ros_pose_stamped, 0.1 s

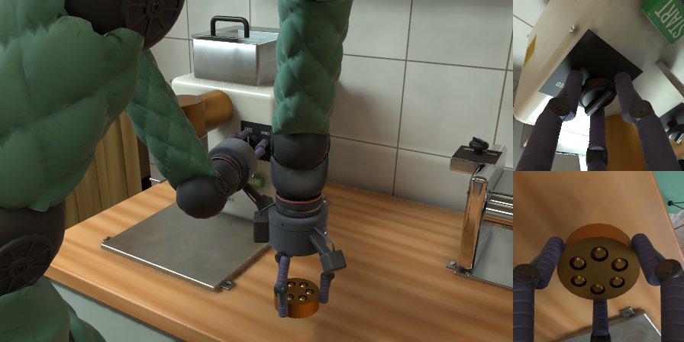R 451 -213 63, 0 0 -100, -100 0 0, 66. L 659 2 199, 96 27 -3, -12 34 -93, 33. Camera -136 -524 538, 78 50 -38, 54 -84 -1
right_pose: {position: {x: 0.4511, y: -0.2132, z: 0.0632}, orientation: {x: 0.706, y: -0.708, z: 0.002, w: 0.001}}
right_gripper: {position: 0.0663}
left_pose: {position: {x: 0.6587, y: 0.0019, z: 0.1990}, orientation: {x: -0.484, y: 0.530, z: -0.312, w: 0.623}}
left_gripper: {position: 0.0334}

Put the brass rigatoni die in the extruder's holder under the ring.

right_pose: {position: {x: 0.4812, y: -0.2172, z: 0.1242}, orientation: {x: 0.710, y: -0.705, z: 0.000, w: 0.001}}
right_gripper: {position: 0.0568}
left_pose: {position: {x: 0.6603, y: 0.0019, z: 0.2003}, orientation: {x: -0.549, y: 0.495, z: -0.365, w: 0.565}}
left_gripper: {position: 0.0207}
